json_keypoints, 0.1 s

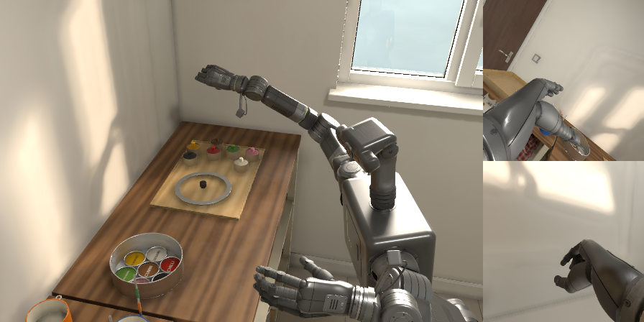R 541 -674 1210, 57 -79 -23, 77 42 49, 14, tips 15 26 125, 15 66 126, 6 44 75, -10 40 66, -22 39 59. L 353 301 1219, 59 -80 -14, -79 -53 -29, 96, tips 15 12 123, 21 -106 124, 4 -106 125, -13 -107 122, -28 -104 102. Base. Camera 465 926 1858, -4 -84 -53, -100 4 1
{"right": {"points": [472.7, -579.9, 1237.6, 528.5, -681.3, 1201.6, 554.3, -667.3, 1217.8], "thumb": [15.2, 26.5, 124.7], "index": [15.4, 66.3, 125.7], "middle": [6.2, 43.6, 74.5], "ring": [-9.8, 40.3, 66.1], "little": [-21.5, 39.0, 59.4]}, "left": {"points": [282.4, 396.3, 1235.6, 306.7, 269.7, 1201.9, 398.9, 331.5, 1235.7], "thumb": [15.0, 12.0, 123.1], "index": [21.1, -105.6, 124.2], "middle": [4.0, -106.2, 125.3], "ring": [-12.6, -106.9, 121.5], "little": [-28.2, -104.4, 102.2]}, "base": [0.0, 0.0, 0.000]}

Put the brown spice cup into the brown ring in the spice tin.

{"right": {"points": [470.8, -604.3, 1203.4, 512.8, -703.3, 1147.5, 541.8, -692.3, 1159.9], "thumb": [14.5, 27.3, 124.1], "index": [15.2, 66.8, 125.8], "middle": [6.2, 43.6, 74.6], "ring": [-9.9, 40.4, 65.3], "little": [-21.3, 39.0, 59.5]}, "left": {"points": [282.0, 396.3, 1235.7, 306.4, 269.6, 1202.0, 398.5, 331.5, 1235.8]}, "base": [-0.3, -0.1, 0.000]}
